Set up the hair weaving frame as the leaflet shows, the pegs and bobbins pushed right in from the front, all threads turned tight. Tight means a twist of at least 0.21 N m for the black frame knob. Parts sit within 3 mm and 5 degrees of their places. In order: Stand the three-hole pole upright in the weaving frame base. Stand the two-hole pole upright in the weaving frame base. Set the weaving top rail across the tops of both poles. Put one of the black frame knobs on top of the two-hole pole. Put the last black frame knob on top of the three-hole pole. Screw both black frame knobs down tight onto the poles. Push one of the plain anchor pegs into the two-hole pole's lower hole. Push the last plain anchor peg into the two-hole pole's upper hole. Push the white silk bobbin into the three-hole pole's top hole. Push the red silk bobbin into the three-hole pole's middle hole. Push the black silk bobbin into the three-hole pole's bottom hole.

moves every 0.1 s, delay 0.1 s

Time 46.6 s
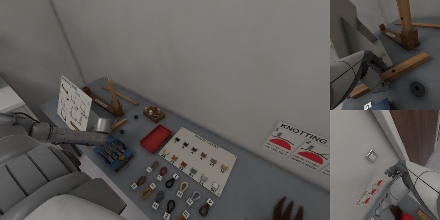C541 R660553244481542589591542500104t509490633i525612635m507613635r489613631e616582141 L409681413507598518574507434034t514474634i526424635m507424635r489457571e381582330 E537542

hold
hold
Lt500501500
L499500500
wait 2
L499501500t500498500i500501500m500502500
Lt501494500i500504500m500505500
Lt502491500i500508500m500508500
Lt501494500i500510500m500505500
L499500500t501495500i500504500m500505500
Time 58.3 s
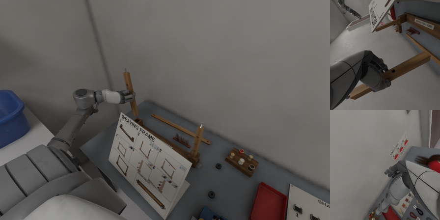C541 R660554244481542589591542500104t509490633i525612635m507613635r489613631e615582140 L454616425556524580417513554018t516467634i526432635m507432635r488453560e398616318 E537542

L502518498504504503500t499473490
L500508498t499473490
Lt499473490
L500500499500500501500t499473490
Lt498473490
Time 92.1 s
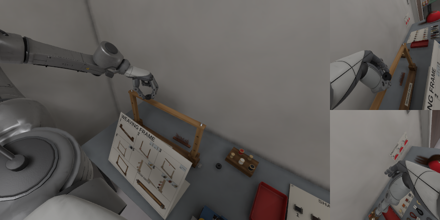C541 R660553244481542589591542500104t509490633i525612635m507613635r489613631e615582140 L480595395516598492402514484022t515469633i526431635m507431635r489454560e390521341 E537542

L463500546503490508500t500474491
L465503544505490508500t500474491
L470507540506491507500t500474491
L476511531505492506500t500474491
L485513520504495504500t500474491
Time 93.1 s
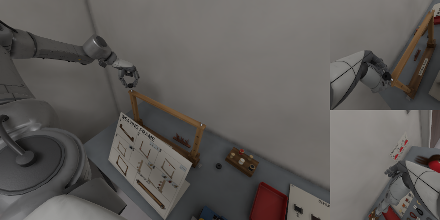C541 R660553244481542589591542500104t509490633i525612635m507613635r489613631e615582140 L456600425500600500408500462022t515469634i526431635m506431635r489454560e394523346 E537542

Lt499482495i499510497m500507497
Lt499482495
Lt499482495
Lt499482494
Lt499482494
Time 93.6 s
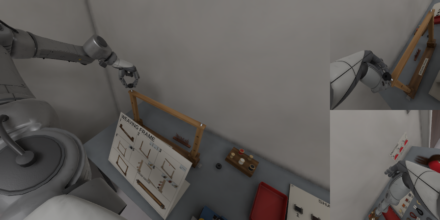C541 R660553244481542589591542500104t509490633i525612635m507613635r489613631e615582140 L456600425500600500408500462022t515469634i526431635m506431635r489454560e394523346 E537542

Lt499482494
Lt499482495
L500499498t499482495
Lt499482495
Lt499482495
Lt499482495
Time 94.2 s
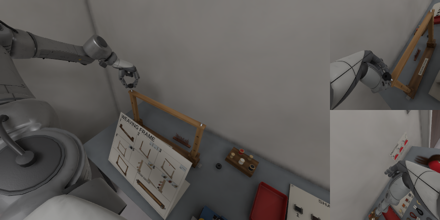C541 R660553244481542589591542500104t509490633i525612635m507613635r489613631e615582140 L456601425500600500408500462022t515469634i526431635m506431635r489454560e394523346 E537542

Lt499482495
L500502500t499482495
L500506500t499482495
L500506500t499482494e505498504
L500503500t499482494
L500500499t499482495
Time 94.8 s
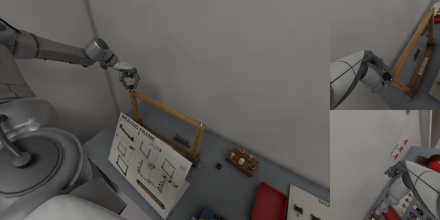C541 R660553244481542589591542499104t509490633i525612635m507613635r489613631e615582140 L457603426500600500407500462022t515469634i526431635m506431635r489454560e395523347 E537542

Lt499482495
Lt498482495
Lt498482495
Lt498482495
Lt498482495
Lt498482494
L500500499t498482494
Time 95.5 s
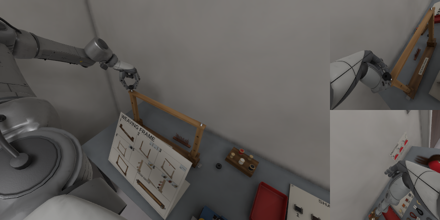C541 R660553244481542589591542500104t509490633i525612635m507613635r489613631e615582140 L457603426500600500408500462022t515469634i526431635m506431635r489454560e395523347 E537542

L500501499t498482495
L499503499t498482495
L499504499t498482495
L500503499t498482495
L500502499t498482495
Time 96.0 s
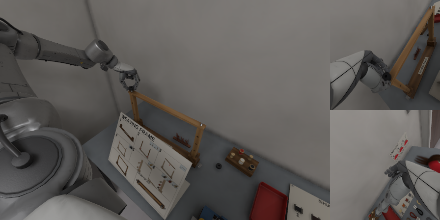C541 R660553244481542589591542500104t509490633i525612635m507613635r489613631e615582140 L456605426500600500408500462022t515469634i526431635m506431635r489454560e396523348 E537542

L500502499t498482495
Lt498482495
L500500499t498482495
Lt498482495
Lt498482495
Lt498482495
Lt498482495
Lt499479493i498512496m500507497
Lt499481494i498511497
Lt499492498i499504499m500503499
L499500499500501500500t500501500i500499500m500499500
hold
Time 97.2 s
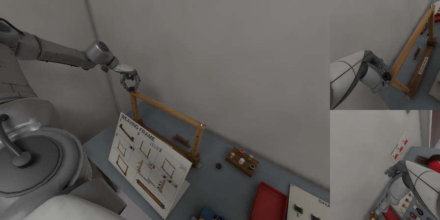C541 R660553244481542589591542500104t509490633i525612635m507613635r489613631e615582140 L457606426500600500407500462023t515470634i526431635m506431635r489454560e396523348 E537542

L500499499500500500500i500499500m500499500
L500495499t500501500i500499500m500499500
L499489499t500502500i500498500m500498500
L500479499t499506500i500493500m500493500r500501502
L502471499t499508500i499491500m500490500r500501505
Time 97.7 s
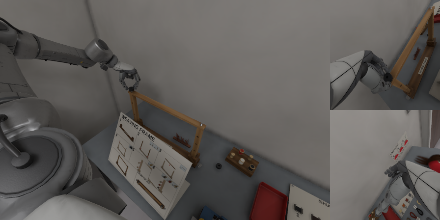C541 R660553244481542589591542500104t509490633i525612635m507613635r489613631e615582140 L456603425500600500407500462028t515473634i526428635m506429635r489454560e396523347 E537542

L518476501503503498500t499506500i499492500r501503507
L539485504506508495500r500502507
L552496507507511493500r500501505
L557503508507511493500r500500503
L558507507508510492500r500500502
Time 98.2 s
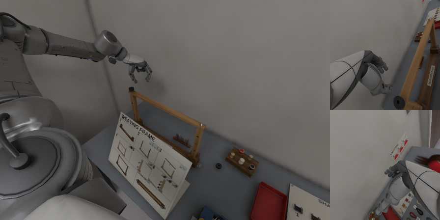C541 R660553244481542589591542499104t509490633i525612635m507613635r489613631e615582140 L475595428508599508404510474045t514480634i526419636m506419635r489457570e400522351 E537542

L558507505509508492500
L558507503509505492500
L559506500509503492500
L559505497509498492500
L559504493508492491500
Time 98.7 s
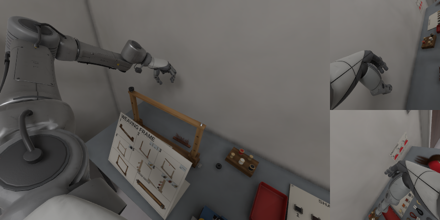C541 R660553244481542589591542499104t509490633i525612635m507613635r489613631e615582140 L507599430523595521404526487045t514480634i526419636m506419635r489457571e412529361 E537542

L556499486506487488500
L552492478504484486500
L541485471503482483500
L529479466503481480500
L516475460505482479500
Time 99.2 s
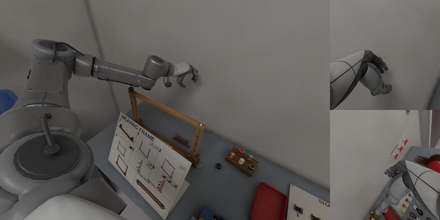C541 R659553244481542589591542500104t509490633i525612635m507613635r489613631e615582140 L535595420538586536420549466045t514480634i526419636m506419635r489457571e416543365 E536542

L505473455508483478500e490539493
L497473453510484479500e494532494
L492474454509484481500e501528497
L492479463506486485500
L493486476504489490500
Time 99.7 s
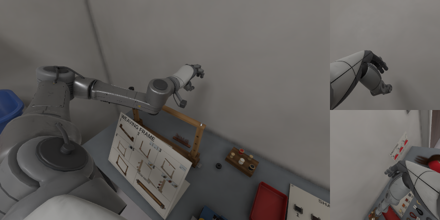C541 R660553244481542589591542500104t509490633i525612635m507613635r489613631e615582140 L537582400550565557453576456045t514480634i526419636m506419635r489457571e411561363 E537542

L495492487502494495500
L497497495501498498500
L498499499
hold
hold
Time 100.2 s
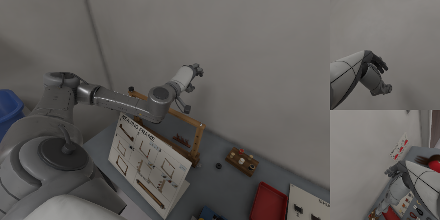C541 R660553244481542589591542500104t509490633i525612635m507613635r489613631e615582140 L535577393550558564465582454045t514480634i526419636m506419635r489457571e413566363 E537542

hold
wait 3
B500502502
B502510508
L498500501 B504522517
B505534527
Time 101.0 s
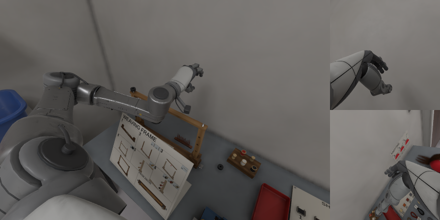C540 R659554244481542589590543500104t509490633i525612635m507613635r489613631e614582140 L535577394550558565465582455045t514480634i526419636m506419635r489457571e414566364 E536542

B506545536
B507554544
B508559548
B508562550
L500498497 B508562550
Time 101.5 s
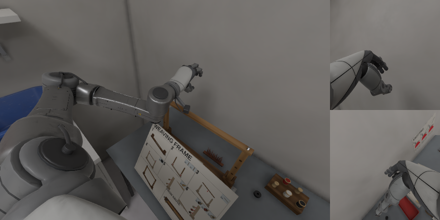C541 R659553244481542589591542500104t509490633i525612635m507613635r489613631e615581140 L534578394550558565465582454045t514480634i526419636m506419635r489457571e412566362 E536542

B507559548
B507553543
B506544537
B505534529
B503523519
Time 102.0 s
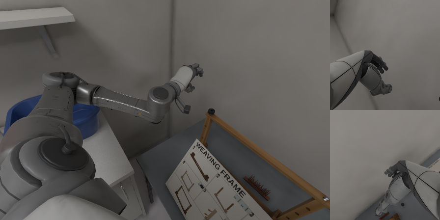C541 R660553244481543588591542499104t509490633i525612635m507613635r489613631e616582136 L535578393550558564465582454045t514480634i526419636m506419635r489457571e417566361 E537542

B501510508
hold
hold
hold
hold
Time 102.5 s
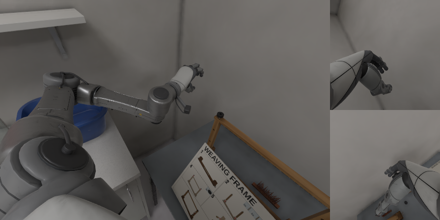C541 R660553244481542589591543500104t509490633i525612635m507613635r489613631e614582141 L535577394550558565465582454045t514480634i526419636m506419635r489457571e413566364 E536542

hold
hold
hold
hold
hold
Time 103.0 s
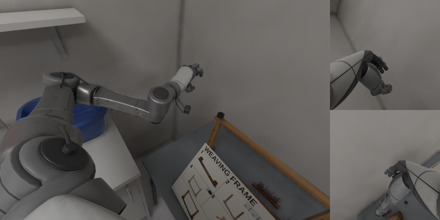C541 R660553244481542589591542500104t509490633i525612635m507613635r489613631e615582140 L535578394550558564465582454045t514480634i526419636m506419635r489457571e413566363 E537542

E499500
E487502
E462504
E429507
E397510
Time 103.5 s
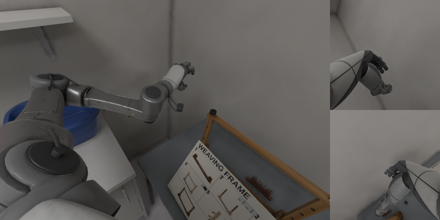C541 R659553253476542587591542504104t509490633i525612635m507613635r489613631e620582146 L526577396547558567467582452045t514480634i526419636m506419635r489457571e407566358 E533542

E371513
E355515
E351515
E357515
E375513
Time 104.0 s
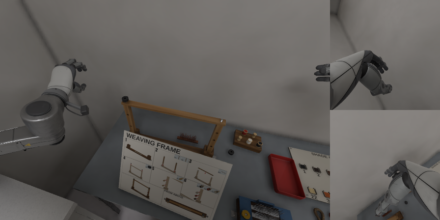C545 R605552358423542548563542565104t509490633i525612635m507613635r489613631e649581254 L411576373489558581509582443045t514480634i526419636m506419635r489457571e348565264 E491546

E403510
E438506
hold
hold
hold
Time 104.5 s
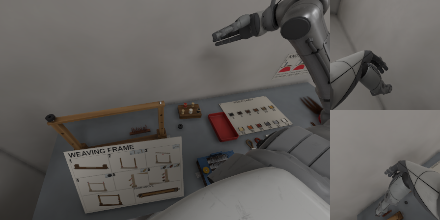C548 R546552392410542512531542585104t509490633i525612635m507613635r489613631e629580314 L363576325456558569531582452045t514480634i526419636m506419635r489457571e351565200 E466549

hold
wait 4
Rr499486501
Rr499458493
Ri501500500r500436464
Rr501451446
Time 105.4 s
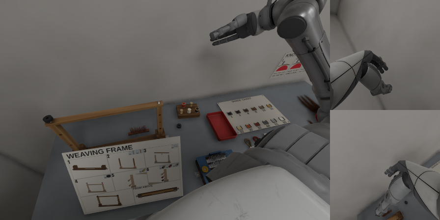C548 R545552392410542511530542585104t509490633i525612635m507613635r488580628e628580316 L362576324456558569532582452045t514480634i526419636m506419635r489457571e351565199 E466549

Rr502477455
hold
Rr501499493
Rt500503501i500499500m500499500r500501495
R500507500501496498500t501506501i500495501m500496500
